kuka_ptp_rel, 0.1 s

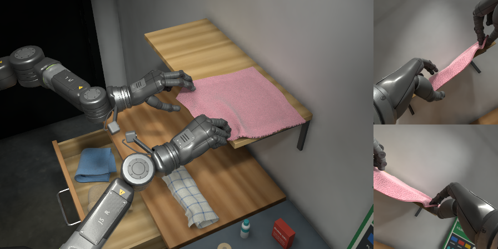R joints 92 60 -67 90 20 -28 61, 718 -345 1120, 85 6 -53, 53 4 85, 0, tips 15 36 125, 24 49 125, 9 50 126, -10 43 56, -22 42 51. L joints 103 -3 -87 69 -2 -60 89, 708 -157 1097, 84 -18 -51, -50 11 -86, 60, tips 15 -10 125, 24 -85 125, 6 -85 125, -10 -40 66, -22 -39 59. Torso joints 188. Base. Camera 348 -911 1771, 32 66 -68, 89 -45 -1

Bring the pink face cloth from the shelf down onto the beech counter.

R: GRIP(0.3)
L: PTP_REL {A1 0.42, A2 -0.48, A3 -0.71, A4 -1.45, A5 0.13, A6 0.90, A7 0.75}
